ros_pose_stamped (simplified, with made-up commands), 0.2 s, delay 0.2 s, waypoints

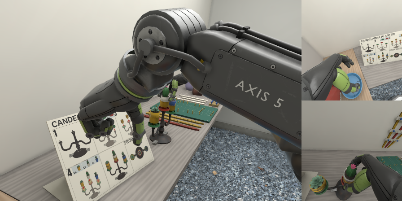R 492 -372 231, 25 33 -91, 80 -61 0, 58, tips 15 10 125, 24 83 125, 6 83 125, -10 39 64, -22 39 59. L 437 367 360, -4 -37 -93, -100 9 0, 62, tips 15 -8 124, 24 -86 126, 6 -85 126, -10 -40 66, -22 -39 60. Base. Camera 292 723 545, 23 -93 -29, -96 -27 9
right_pose: {position: {x: 0.4918, y: -0.3721, z: 0.2310}, orientation: {x: -0.876, y: -0.434, z: -0.189, w: 0.094}}
right_gripper: {position: 0.0582}
right_thumb: {thumb_x: 0.0151, thumb_y: 0.0101, thumb_z: 0.1245}
right_index: {index_x: 0.0242, index_y: 0.0831, index_z: 0.1252}
right_middle: {middle_x: 0.0065, middle_y: 0.0834, middle_z: 0.1251}
right_ring: {ring_x: -0.0098, ring_y: 0.0393, ring_z: 0.0644}
right_little: {little_x: -0.0218, little_y: 0.0388, little_z: 0.0592}
left_pose: {position: {x: 0.4369, y: 0.3669, z: 0.3603}, orientation: {x: 0.661, y: -0.726, z: 0.128, w: 0.142}}
left_gripper: {position: 0.0619}
left_thumb: {thumb_x: 0.0151, thumb_y: -0.0084, thumb_z: 0.1244}
left_index: {index_x: 0.0241, index_y: -0.0855, index_z: 0.1257}
left_middle: {middle_x: 0.0058, middle_y: -0.0851, middle_z: 0.1256}
left_ring: {ring_x: -0.0102, ring_y: -0.0400, ring_z: 0.0658}
left_little: {little_x: -0.0217, little_y: -0.0392, little_z: 0.0597}
base: {forward: 0.0000, left: 0.0000, turn_left: 0.000}

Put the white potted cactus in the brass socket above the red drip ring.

right_pose: {position: {x: 0.4837, y: -0.3822, z: 0.2593}, orientation: {x: -0.877, y: -0.432, z: -0.190, w: 0.093}}
right_gripper: {position: 0.0631}
right_thumb: {thumb_x: 0.0151, thumb_y: 0.0080, thumb_z: 0.1245}
right_index: {index_x: 0.0232, index_y: 0.0861, index_z: 0.1252}
right_middle: {middle_x: 0.0065, middle_y: 0.0864, middle_z: 0.1251}
right_ring: {ring_x: -0.0098, ring_y: 0.0403, ring_z: 0.0654}
right_little: {little_x: -0.0215, little_y: 0.0389, little_z: 0.0594}
left_pose: {position: {x: 0.4367, y: 0.3667, z: 0.3604}, orientation: {x: 0.661, y: -0.726, z: 0.129, w: 0.143}}
left_thumb: {thumb_x: 0.0153, thumb_y: -0.0081, thumb_z: 0.1244}
left_index: {index_x: 0.0240, index_y: -0.0857, index_z: 0.1257}
left_middle: {middle_x: 0.0058, middle_y: -0.0852, middle_z: 0.1256}
left_ring: {ring_x: -0.0103, ring_y: -0.0409, ring_z: 0.0652}
left_little: {little_x: -0.0212, little_y: -0.0391, little_z: 0.0591}
base: {forward: -0.0002, left: 0.0000, turn_left: 0.000}
